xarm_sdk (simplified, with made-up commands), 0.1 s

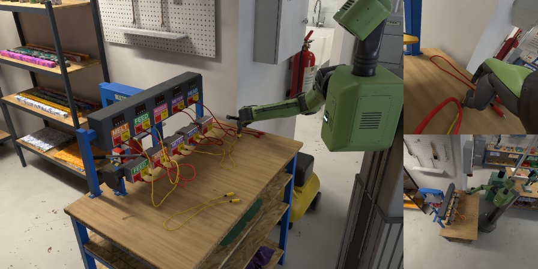R 362 -611 37, 14 -29 -95, -22 -94 26, 11, tips 17 29 106, 18 66 108, 6 44 74, -10 40 66. Base. Camera 494 965 855, 4 -88 -47, -100 -2 -3
arm.set_servo_cartesian([361.8, -611.1, 37.3, 164.9, -11.2, -9.9])
arm.set_gripper_position(97)
arm.move_thumb(17.3, 28.6, 106.3)
arm.move_index(17.6, 65.5, 107.7)
arm.move_middle(6.1, 43.6, 74.1)
arm.move_ring(-9.9, 40.4, 66.2)
base.move(0.0, 0.0, 0.0)

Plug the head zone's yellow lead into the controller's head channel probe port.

arm.set_servo_cartesian([360.6, -609.7, 35.1, 167.6, -16.7, -21.6])
arm.set_gripper_position(102)
arm.move_index(17.2, 65.3, 107.7)
arm.move_middle(6.1, 43.7, 74.3)
arm.move_ring(-9.9, 40.3, 66.0)
